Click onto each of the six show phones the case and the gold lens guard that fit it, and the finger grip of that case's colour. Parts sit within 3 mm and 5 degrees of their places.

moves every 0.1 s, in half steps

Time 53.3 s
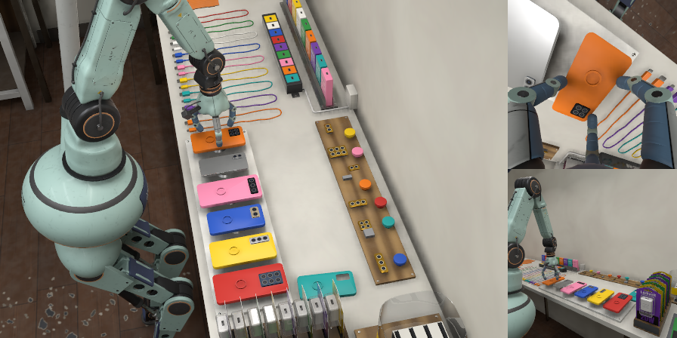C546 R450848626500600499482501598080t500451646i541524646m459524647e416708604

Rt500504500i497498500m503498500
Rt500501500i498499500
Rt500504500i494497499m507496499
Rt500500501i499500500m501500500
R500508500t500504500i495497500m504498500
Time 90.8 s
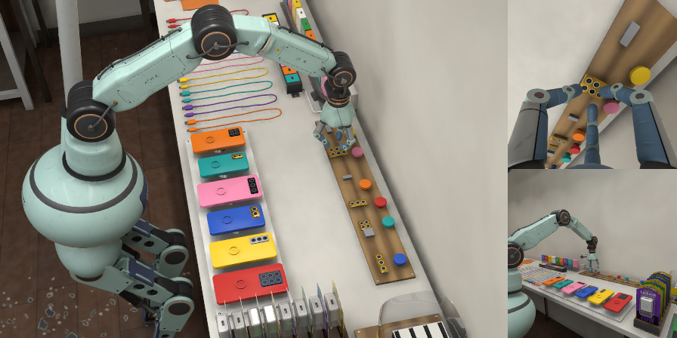C546 R535852612499600500599501517035t500472645i520512644m479512643e459746601

R506508500i514508504m487508504
hold
hold
hold
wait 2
R498510500
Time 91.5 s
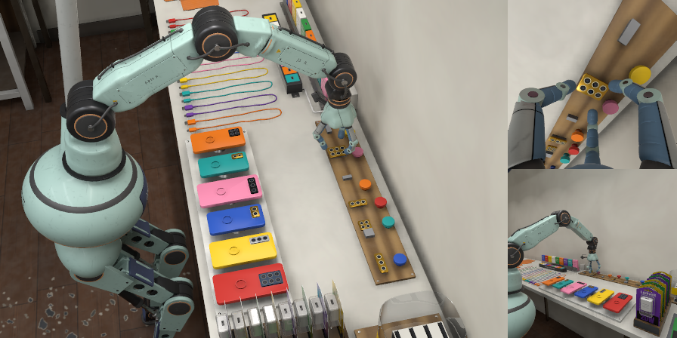C546 R535853612500600500599500517057t500464646i531518647m469519646e459747601

R496518500
R498524500
R500526500t500505500i495497500m505497500
R500522500t500511500i490494500m510494500
R500516500t500511500i489494500m510494500
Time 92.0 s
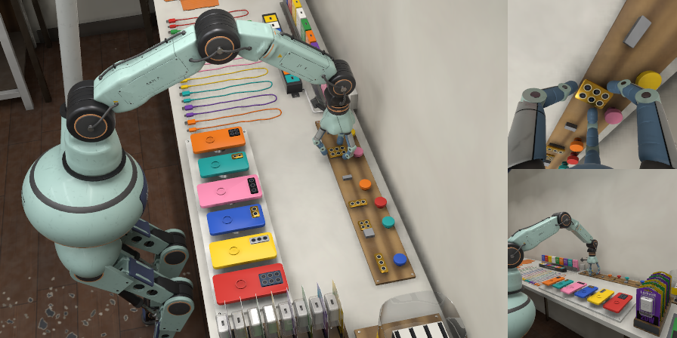C546 R534858611500600500599500517047t500469646i527516647m473516647e460750601

Rt500501500i497498499m502499499
Rt500502499i495498498m505498498
Ri495498497
hold
hold
hold
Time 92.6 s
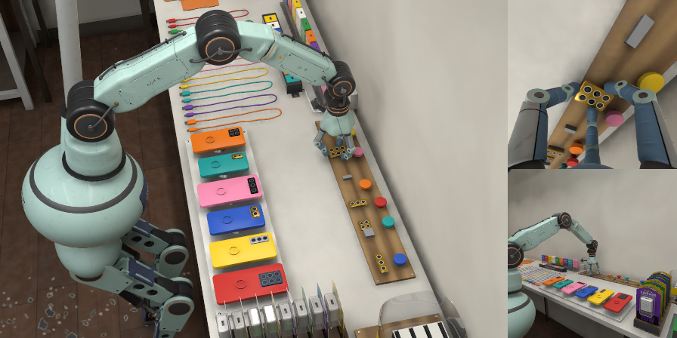C546 R534859612500600500599500517043t500471646i525514646m474514646e461751601

R500488498
R498474492
R489462474502502500500i496499499
R478458455
R469462433500500500500
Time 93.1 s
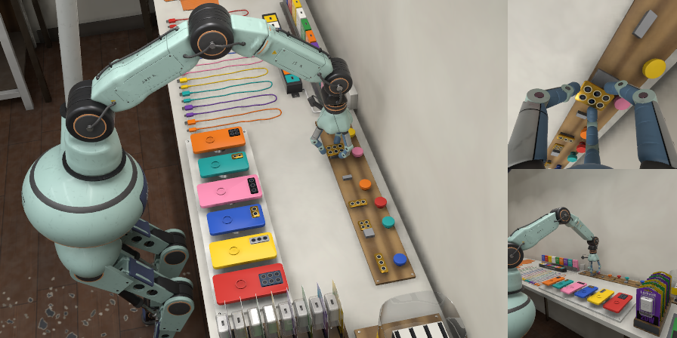C546 R531851604500600500599500516043t500471646i525514646m474514646e457744598

R463474415
R458480408
R456482406
R456484406
R456486406
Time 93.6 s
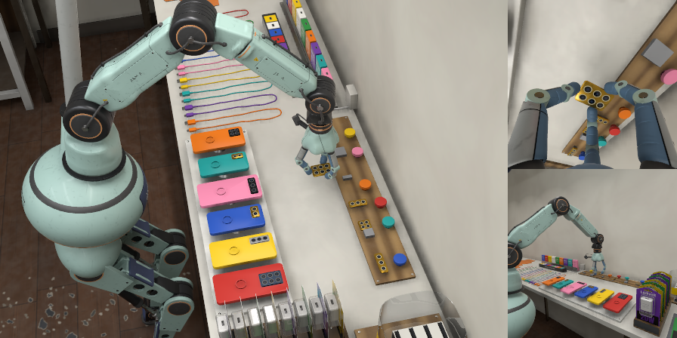C546 R520845579501600500599499517043t500471646i525514646m474514646e450732587

R456488406
R458490406
R458492406
R458492406
R456494406
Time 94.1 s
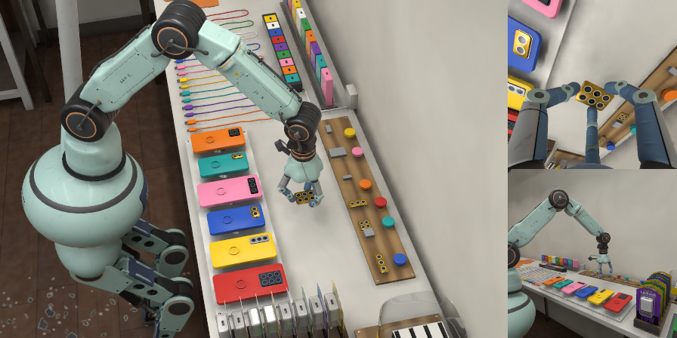C546 R508843553501600500599499517043t500471646i525514646m474515646e443726576

R458496408
R456496406
R458498406
R458500404
R458502404
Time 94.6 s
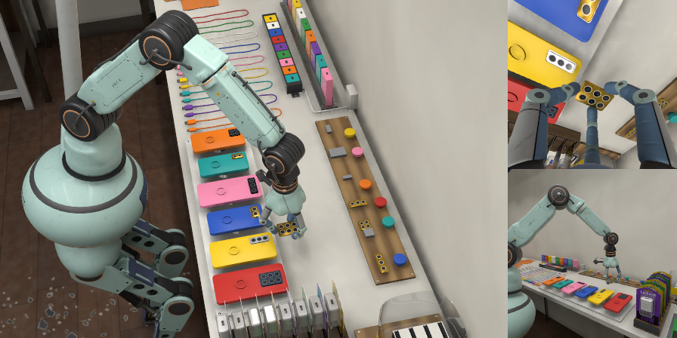C546 R496842526501600500599499517043t500471646i525514646m474515646e438725565

R458504406m505499498
R458506406
R458508410
R463510419t500502499
R474514441
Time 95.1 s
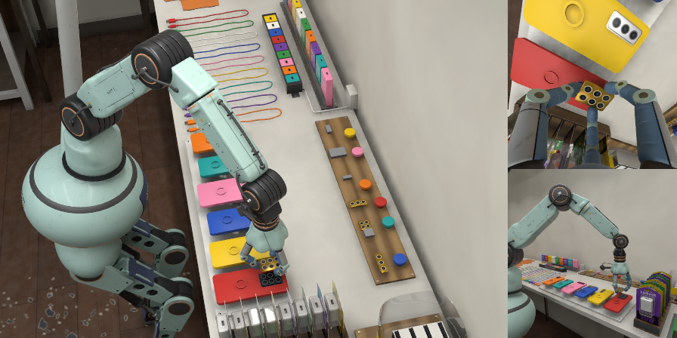C546 R485845502501600500599499517043t500471646i526514646m475515646e436728553

R485514465i495499499
R493510484
R498506496
Rt500502499
hold
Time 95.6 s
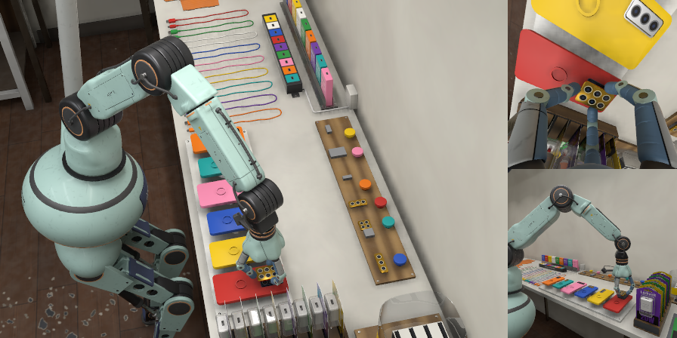C546 R484846499500600500599500517043t500471646i526515646m475515646e436730550

R500500500
hold
hold
R506508498502500502500
R512516498
R510516498
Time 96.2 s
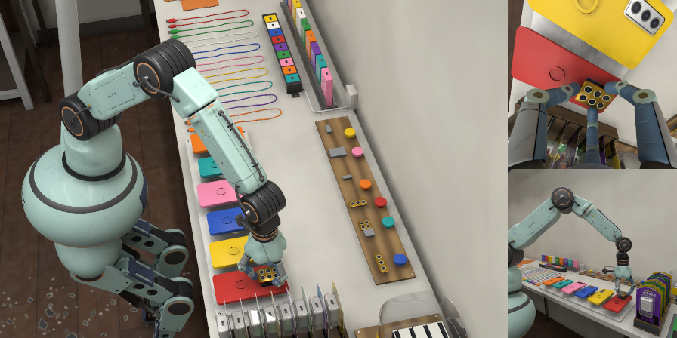C546 R485848499500600501599500517043t500471646i526515646m475515646e437732549

R504512498i496499499m504499499
R500508500t500501500i499500500m501500500
Rt500499500i501501500m499501500
Rt500497500i503502500m497502500
R500498500t500496500i504502500m497502500
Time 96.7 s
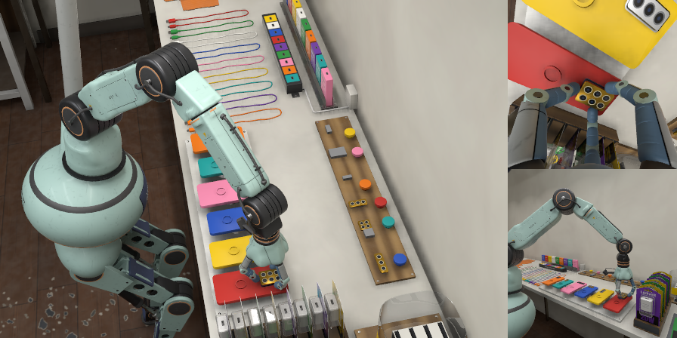C546 R485850499500600501599500517045t500470646i526515646m473516646e438733548

R500492500
R502484500t500498500i503502500
R518486503500500494500t500498500i502501500m499501500
R534490505501500486500m498500500
R542496506503498484500t500498501
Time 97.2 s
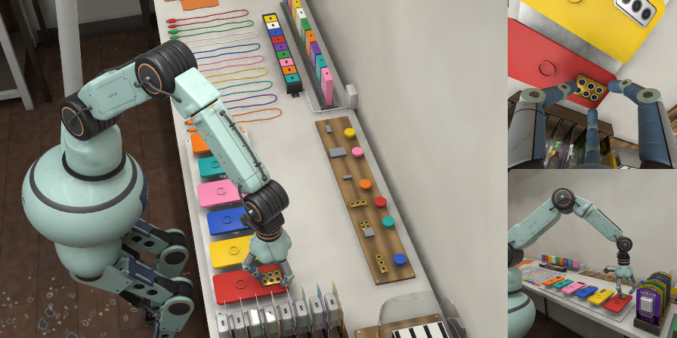C546 R489847499504600501599495517054t500466646i531518646m470518646e437732549

R540498506503500486500m499500501
R524506503502500490500
R508516502
R500522500
R500528502
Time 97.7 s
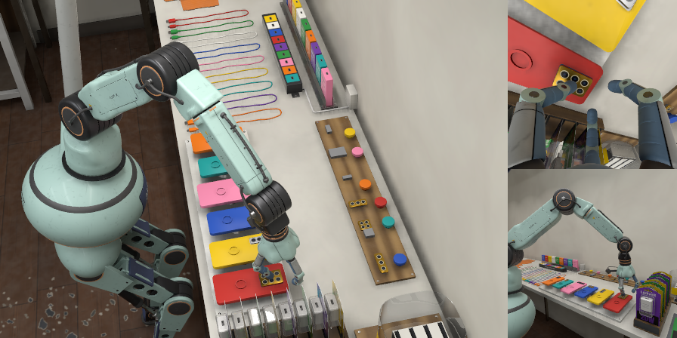C546 R495848500511599502598489517054t500466646i531518646m469518647e438733548

R502530502
R504534502t500497502
R504534502
R506534502t500495503
R506534502t500494504
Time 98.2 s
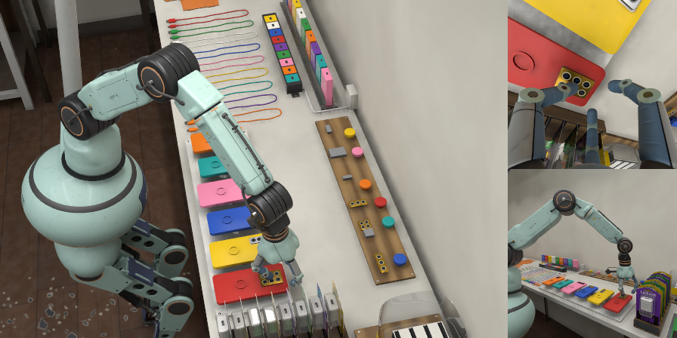C546 R494849500509600501598491517053t500468644i531518646m469518647e439734548

Rt500493505
hold
Rt500492505
R506530502t500488505i502501500m498501500
R506516504t500487505
R508496506t500486505
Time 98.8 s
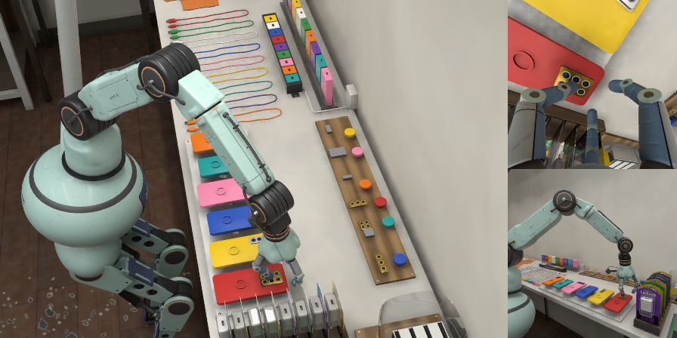C546 R495848500509600501598491517056t500466646i532518646m468518647e439734549

R517478521t500487503
R528464539502500498500t500505501i495497500m506497500
R544468560t500513498i490494500m510495500
R557486576500500502500t500512496i494497499m507496498
R563498584498500504500t500523491i477487491m523487490
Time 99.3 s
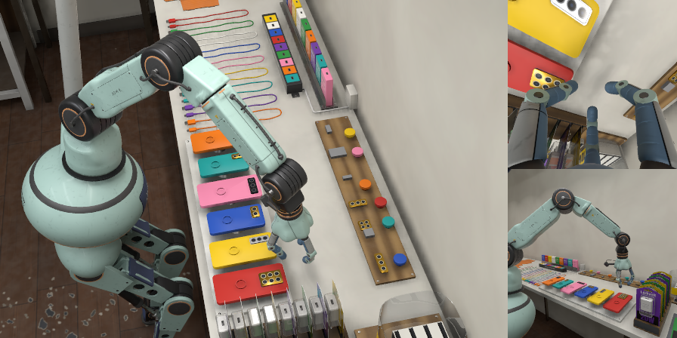C546 R504842513509600502598491517045t500468647i525515646m475515647e441731556

R565500586498502506500t500507498i495497499m506497498
R563504584t500515495i483490492m517490492
R563508584500500504500t500494503i508505504m491505504
R563510584500500506500i509505504m490505505
R565514586500500504500
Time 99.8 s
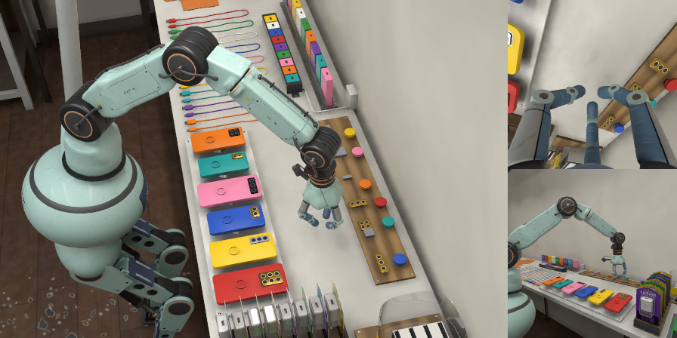C546 R522843536504600501599496516027t500477645i518511645m482510645e450737566

R563518584498500504500m495503502
R561520584498500504500t500493501i507504501m494504501
R559524578500500504500t500490500i509505500m491505500
R553526570t500501500i499500500m501500500
R540526550t500509498i491495497m510494497
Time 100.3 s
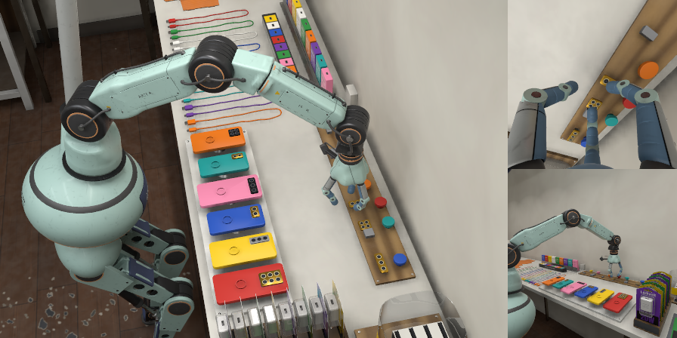C546 R538849558499600500599501516048t500468646i528516646m472516647e461751575

R523520529t500504500i496498500m504498500
R511512514t500507498i490494497m510494496
R502508504500500500500t500518493i478487489m522487488
R500504500t500504499i496497498m505497498
Rt500492503i509505504m490506504
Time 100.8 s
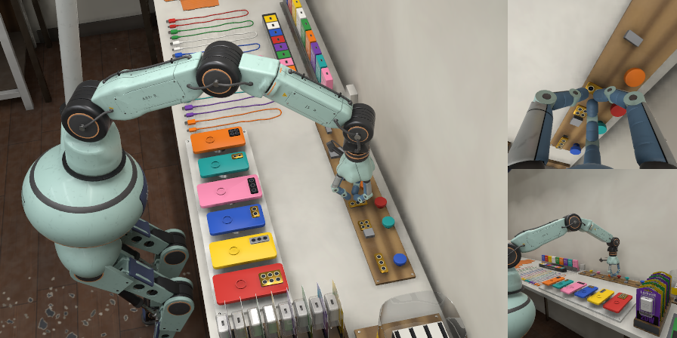C546 R542853562499600500599501516006t500486642i508505640m492504639e463755577

Rt500488505m485509507
Ri509505504
hold
hold
R502508498
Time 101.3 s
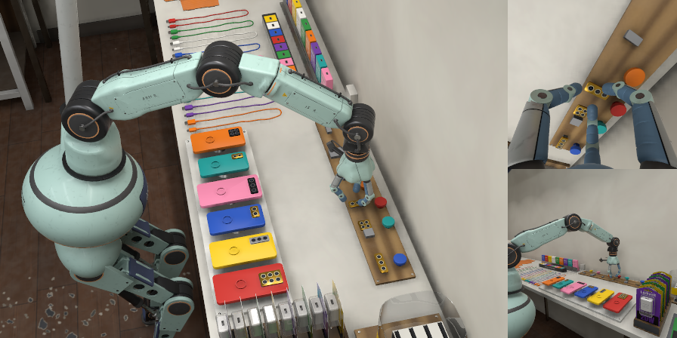C546 R542853562500600500599500516036t500474647i522513647m478513646e463755577

R502518496
R502526496
R500526498t500507500i495497500m504497500
R500522500t500513500i489494500m510494500
R500514502500500498500t500512500i489494500
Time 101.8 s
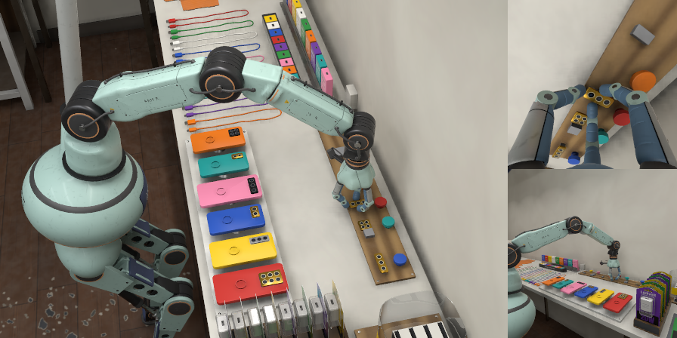C546 R542859561500600500599500516022t500482647i517509647m483510647e464759577

R500508500t500506500i495497500m504498500
R500504500t500503498i496498497m503499498
Rt500504496i493497495m506497496
Rt500504497
Ri494498497
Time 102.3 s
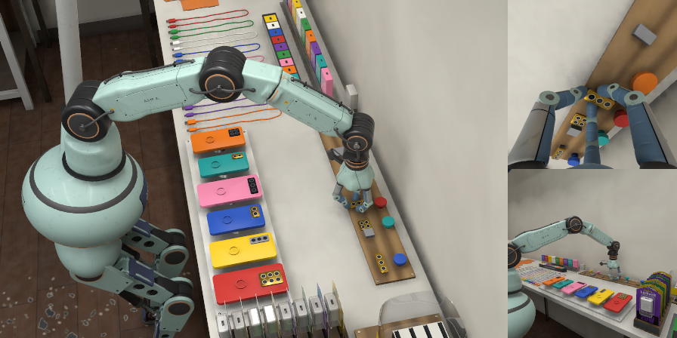C546 R542859561500600500599500516020t500483646i516508646m483509646e464759577

R500498500m506499498
R498486500
R492470496
R471456485
R447452472
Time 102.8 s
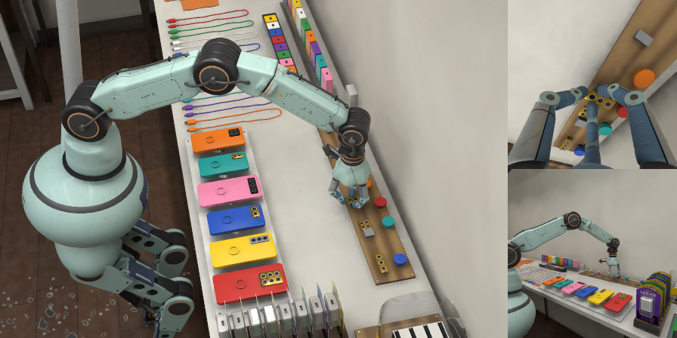C546 R537852559500600500599500516020t500484646i516509646m484510646e462753576

R424458461
R408470454
R402478450
R402482450
R402486450
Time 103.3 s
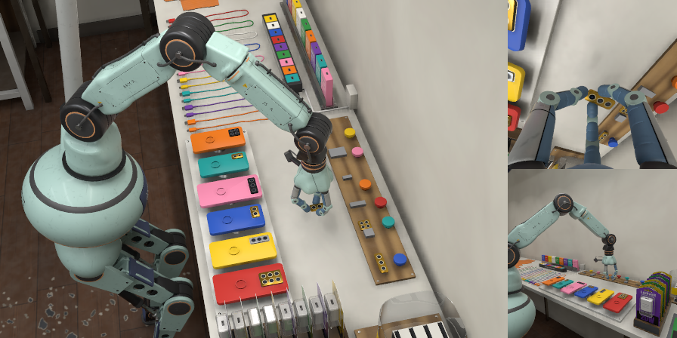C546 R512845546501600500599499516020t500484646i516509646m484510646e447732572

R402488448
R400492448
R400496448t500503499i493499498m506497498
R404502450
R412508455
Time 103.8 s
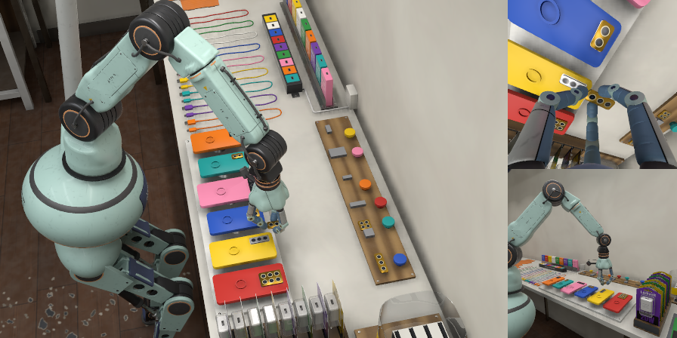C546 R485844532501600500599499516020t500484646i516510647m483509647e434720568

R437512466
R461514479
R482512491500498502500
R494506496
hold
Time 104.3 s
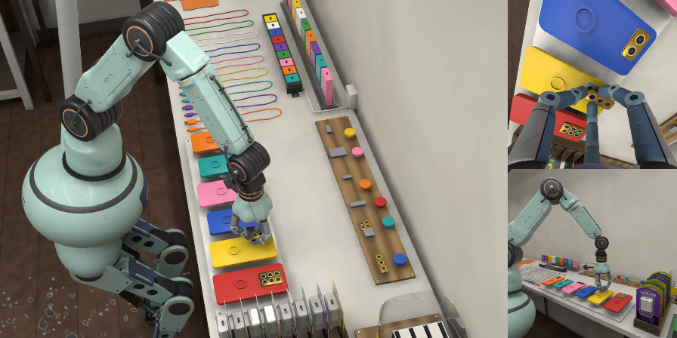C546 R477846528500600500599500517020t500484646i516510647m483509647e431719565

Ri494497497m507498497
hold
hold
hold
R496508500500496500500
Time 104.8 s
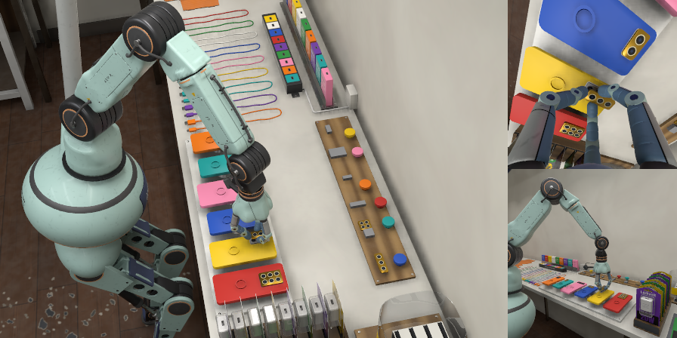C546 R477847528500600500598500517020t500484646i516509647m483510646e431719565

R492514500500494500500
R494514500
R498512500t500502499i495498498m505498498
R500508500t500501500i498499500m502499500
R502504500t500499500i501501500m499501500
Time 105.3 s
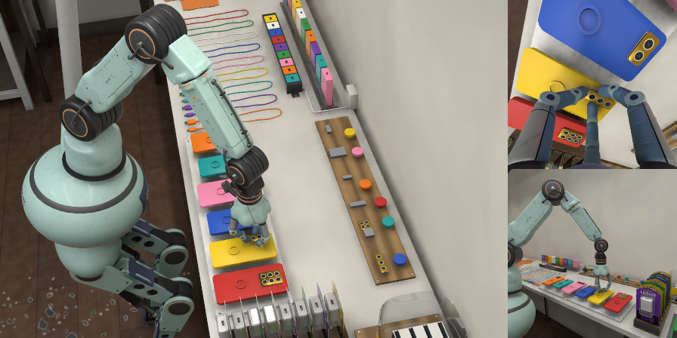C546 R476850528500600500598500520021t500483647i516509647m483510647e432720564

Rt500497500i503502500m497502500
R500500500t500496500i504503500m496503500
R500492500
R504484500t500494500i505503500m495503500
R520486503500498494500t500489500i508504500m493504500
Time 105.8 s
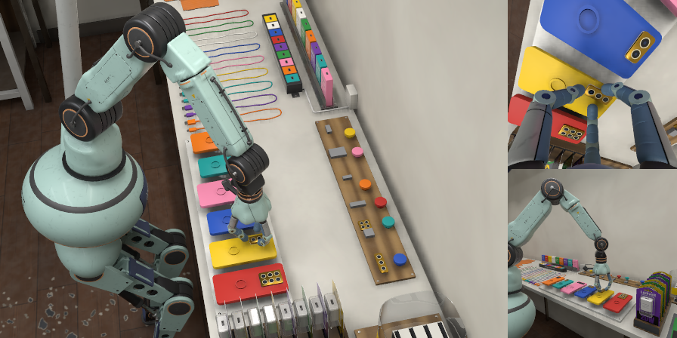C546 R477847528501600500598499520034t500477647i522513647m478513647e432719565

R540492508502498488500t500490500i507504500
R550496510503500484500
R546500508503500484500m498501500
R528506505
R510514502
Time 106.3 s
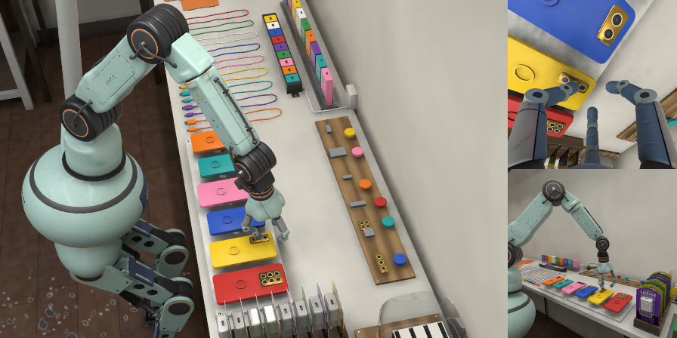C546 R488848530511599502597489520047t500469646i528516647m473516647e433721565

R500520500
R500526500
R502530500502500498500t500498502
R504532500t500496503
R506532502t500494504
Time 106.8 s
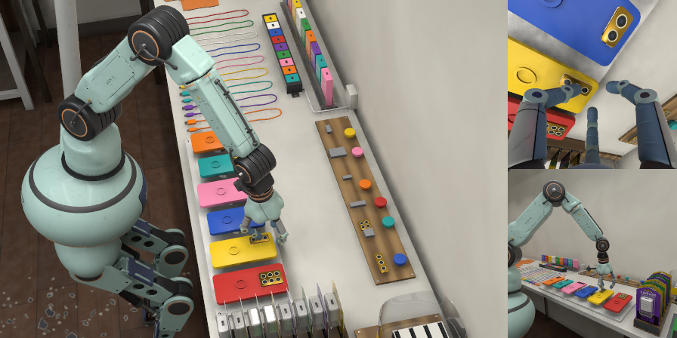C546 R487849530510600501598490520045t500473643i528516647m473516647e434722564

R508532502
Rt500491505
Rt500490506
Rt500489506
Rt500488506
R508530502t500485506i502501500m498501500
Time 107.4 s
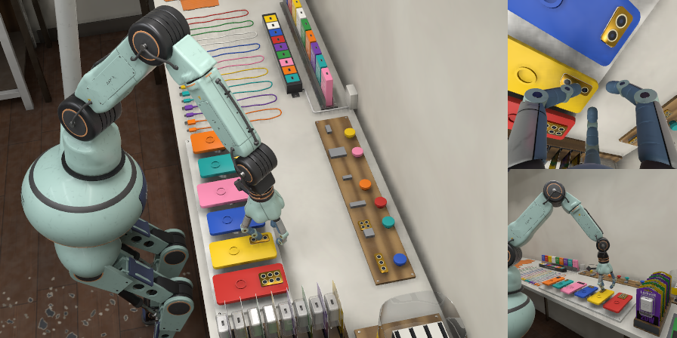C546 R487849530509600501598491520045t500473644i528516647m473516647e435722565

R508514502t500483506
R510496506t500482506
R517476519502498494500t500483505
R525462537500496498500t500497502i499500500m501499500
R542466558500492500500t500516496i493496498m507496498
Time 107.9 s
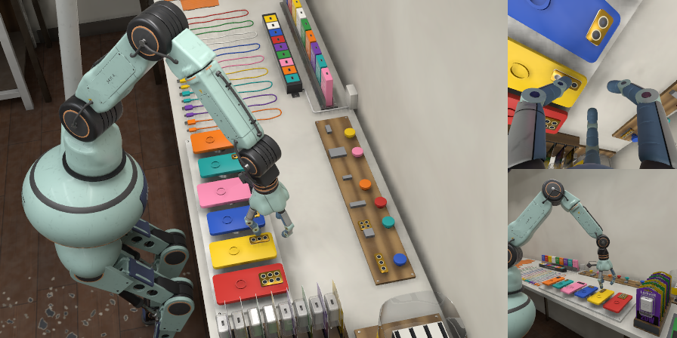C546 R491844534510599502597490521058t500457650i529517647m471517647e433719568

R559480576500490502500t500525492i484491494m516491494
R567488581500490502500t500506497i498499500m501499500
R565492582500490502500
R563496584498490504500t500494502
R565500582498490504500
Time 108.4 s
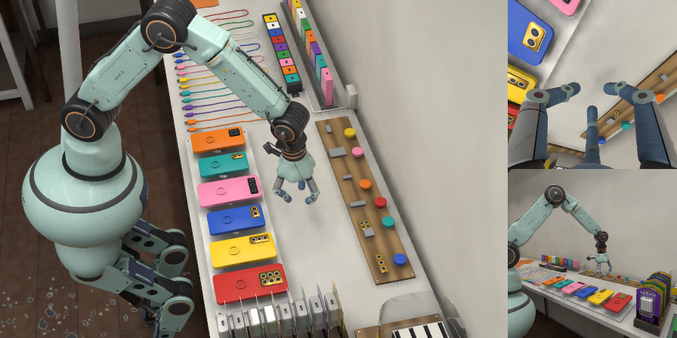C546 R508840556507600502595493530042t500470646i525514646m475514646e439722577

R565502582500490502500
R565504582500488502500
R565506582498488504500
R565508582500490504500
R565510582500490502500
